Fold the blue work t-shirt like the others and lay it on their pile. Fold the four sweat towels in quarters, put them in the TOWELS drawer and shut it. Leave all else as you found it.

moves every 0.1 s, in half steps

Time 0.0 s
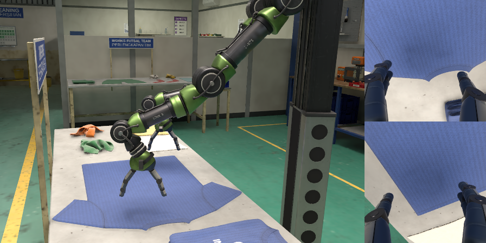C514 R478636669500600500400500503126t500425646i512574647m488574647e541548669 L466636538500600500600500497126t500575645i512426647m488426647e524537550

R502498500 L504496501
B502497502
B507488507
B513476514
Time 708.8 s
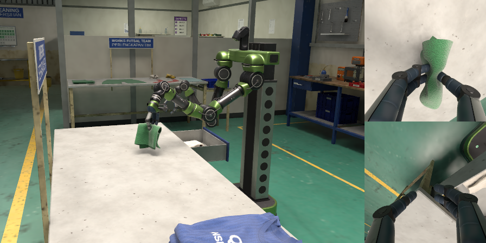C514 R476641913477597492591519463034t500474646i512526646m488525647e558658915 L459624727493599487454485412008t500526644i512502645m488502644e540616780

L530476563500514498500
L530478563502514499500
L529484558502512499500
L527486552502510500500
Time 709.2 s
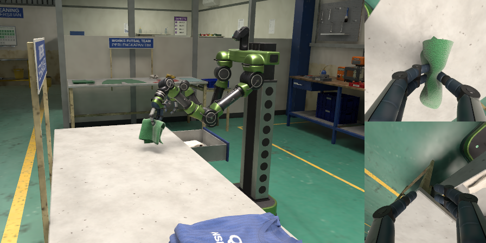C514 R476641913477597492591519463034t500474646i512526646m488525647e558658915 L464621738492599488447486416008t500526644i512502645m488502644e542621784

L523490542500510500500
L519490533
L512494519500504498500
hold
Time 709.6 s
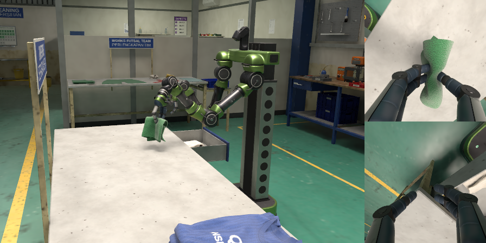C514 R476641913477597492591519463034t500474646i512526646m488525647e558658915 L467620744492599488444486418007t500526644i512502645m488502644e543624787

hold
L502498500500502500500
hold
hold
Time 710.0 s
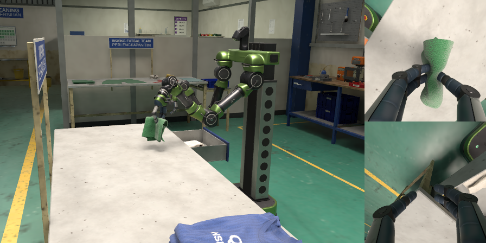C514 R476641913477597492591519463034t500474646i512526646m488525647e558658915 L467620744492599489443486419007t500526644i512502645m488502644e543623787

hold
hold
hold
hold
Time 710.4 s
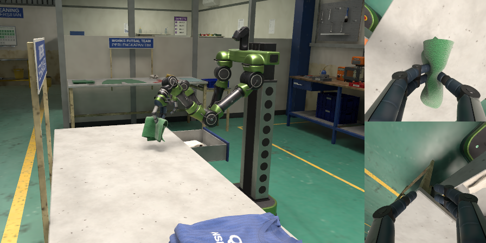C514 R476641913477597492591519463034t500474646i512526646m488525647e558658915 L467620744492599489443486419007t500526644i512502645m488502644e543623787

hold
hold
hold
hold
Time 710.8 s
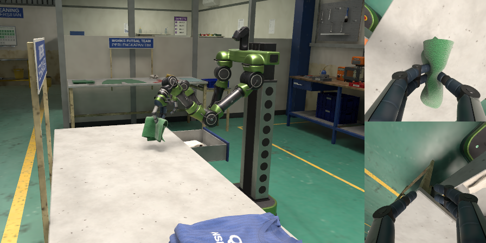C514 R476641913477597492591519463034t500474646i512526646m488525647e558658915 L467620744492599489443486419007t500526644i512502645m488502644e543623787

hold
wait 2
R502498500
R502492500e500492500 L502500500e504496501
R502484500e500484500 Le506492501
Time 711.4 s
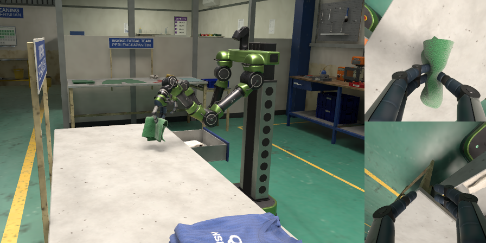C514 R476640913477597492591519463034t500474646i512526646m488525647e558657915 L467620744492599489443486419007t500526644i512502645m488502644e543623787

R502476500e500476500 Le510488502
R502470500e500470500 Le511484505
R502464500e500462500 Le515482506
R502456500e500456500 Le517478506
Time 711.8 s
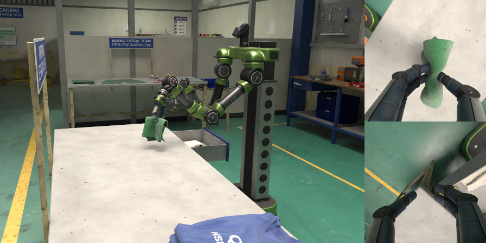C514 R476635913477597492591519463034t500474646i512526646m488525647e558653915 L467620744492599489443486419007t500526644i512502645m488502644e545621788

R502452500e500452500 Le519474507
R502450500e500450500 Le519472507
R502448500e498448500 Le519472507
R502448500e498448500 Le519470507
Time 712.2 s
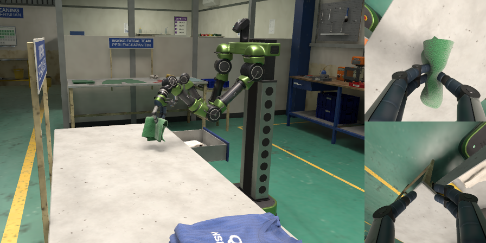C514 R476626913477597492591519463034t500474646i512526646m488525647e558644915 L467620744492599489443486419007t500526644i512502645m488502644e548616789

R502448500e498448500 Le519470507
R502452500e500452500 Le517470506
R502456500e500456500 Le515472506
R502462500e500462500 Le513476505
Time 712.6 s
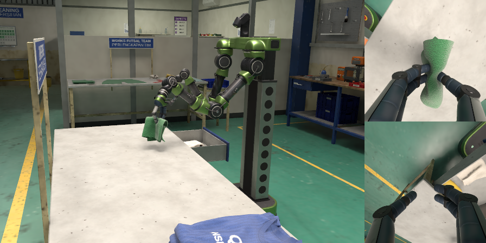C514 R476618913477597492591519463034t500474646i512526646m488525647e558636915 L467620744492599489443486419007t500526644i512502645m488502644e551611790

R502468500e498470500 L502496500e510480502
R502478500e498478500 Le506484501
R502486500e498486500
hold
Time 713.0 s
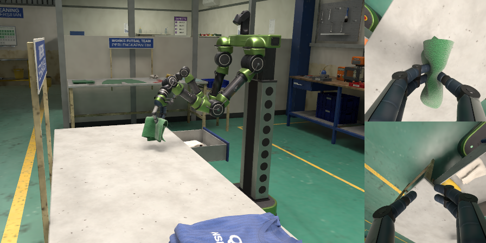C514 R476615913477597492591519463034t500474646i512526646m488525647e558631915 L467620744492599489443486419007t500526644i512502645m488502644e553609790

hold
hold
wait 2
L508498510500504502500
L514498520500506502500
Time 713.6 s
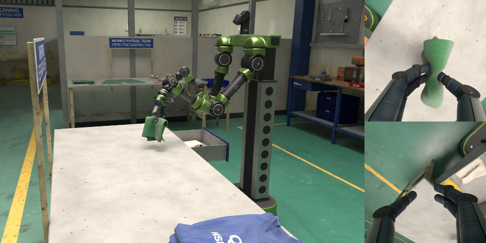C514 R476614913477597492591519463034t500474646i512526646m488525647e558631915 L468620745492599489443486419007t500526644i512502645m488502644e553609791

L521498532500508500500
L525498541500510500500
L532498549500512500500i500518490
L536500556500514500500
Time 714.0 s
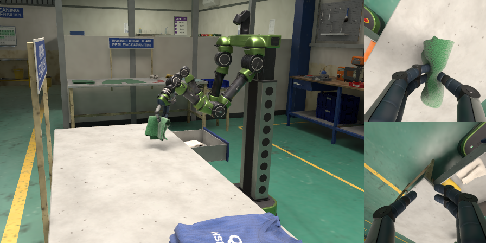C514 R476614913477597492591519463034t500474646i512526646m488525647e558631915 L472620752491599489438486423007t500526644i512502645m488502644e557612794

L542498564500516500500
L545498570500518500500
L548500573500520500500
L550500576500520500500
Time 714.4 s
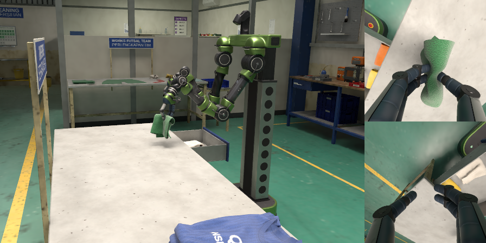C514 R476614913477597492591519463034t500474646i512526646m488525647e558631915 L479620764489599490430485430007t500526644i512502645m488502644e564618799

L550500576500520498500
L550500576500520498500
L550500574500518500500
L552502574500518500500
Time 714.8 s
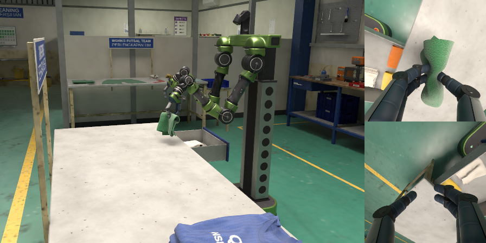C514 R476614913477597492591519463034t500474646i512526646m488525647e558631915 L488620777488599491423485438007t500526644i512502645m488502644e571623804

L552502576502518500500m500516491
L554502577502518500500
L553504578500516500500
L554504577500516500500
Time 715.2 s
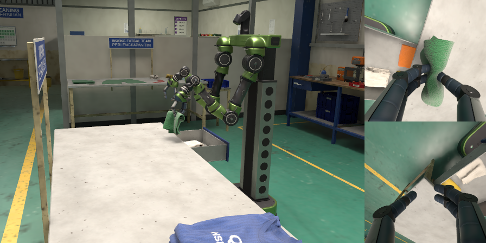C514 R476614913477597492591519463034t500474646i512526646m488525647e558631915 L497621791487599492417485446007t500526644i512502645m488502645e580627809

L552506576500516500500
L551506572500516500500
R502498499 L550508567500516500500
L549508563500516500500
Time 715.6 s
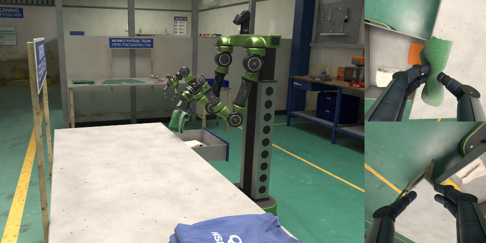C514 R476614913477597492591519463034t500474646i512526646m488525647e558631915 L505622803486599493413484454007t500525644i512502645m488502645e589630812

L548510559500516502500
L547512554500514502500
L547520552500512502500
L547526552500512500500
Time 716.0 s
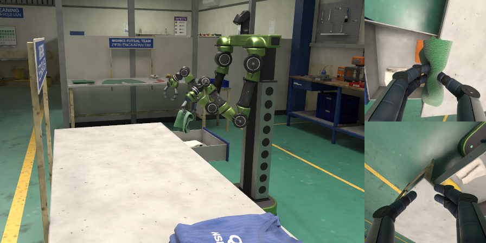C514 R476614913477597492591519463034t500474646i512526646m488525647e558631915 L513625813484599493410483461007t500525644i512502645m488502645e598632814

L546532548500510500500
L543536543500510500500
L537540535501510502500
L529542525500510502500
